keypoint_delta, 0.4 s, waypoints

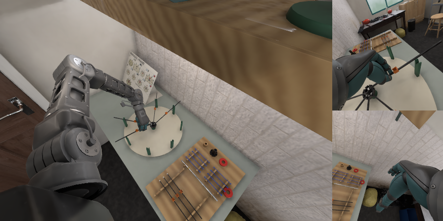R 204 340 -42, 0 100 0, 92 0 40, 96, tips 15 -12 123, 21 106 124, 4 106 125, -13 107 122. L -166 753 457, -18 97 -15, -65 0 76, 0, tips 15 -39 124, 24 -54 125, 6 -54 125, -10 -42 56. Base. Camera 1641, 0 78 63, 100 0 0

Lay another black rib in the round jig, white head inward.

R500500500 L501512502497499496497499496t501491496i499505498m499504498r500501500 B499500500
